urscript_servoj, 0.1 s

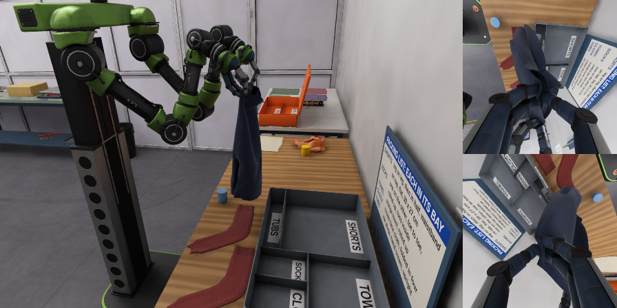R joints -27 38 126 -41 -106 -149, 588 -63 593, 43 7 -90, -79 51 -34, 0, tips 0 -8 146, 12 10 147, -12 6 146. L joints -12 38 126 7 -106 -157, 589 53 593, 24 -37 -90, 97 0 26, 0, tips 0 11 144, 12 -7 145, -12 -4 146. Torso joints 787. Base. Camera 803 -1117 849, -22 88 -42, 97 23 -5
servoj([-0.4745, 0.6546, 2.1964, -0.7106, -1.8451, -2.6093]) # right
rq_move(255) # right
set_thumb([0.000, -0.008, 0.146]) # right
set_index([0.012, 0.010, 0.147]) # right
set_middle([-0.012, 0.006, 0.146]) # right
servoj([-0.2127, 0.6640, 2.2047, 0.1150, -1.8432, -2.7413]) # left
rq_move(255) # left
set_thumb([0.000, 0.011, 0.144]) # left
set_index([0.012, -0.007, 0.145]) # left
set_middle([-0.012, -0.004, 0.146]) # left
set_torso([0.787])
set_base([0.000, 0.000, 0.0000])

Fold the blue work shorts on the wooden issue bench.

servoj([-0.4749, 0.6547, 2.1954, -0.7126, -1.8441, -2.6099]) # right
set_thumb([0.000, 0.018, 0.130]) # right
set_index([0.012, -0.011, 0.137]) # right
set_middle([-0.012, -0.014, 0.136]) # right
servoj([-0.2113, 0.6646, 2.2050, 0.1164, -1.8431, -2.7408]) # left
set_thumb([0.000, -0.010, 0.132]) # left
set_index([0.012, 0.009, 0.138]) # left
set_middle([-0.012, 0.014, 0.136]) # left
set_base([-0.043, 0.042, 0.0034])
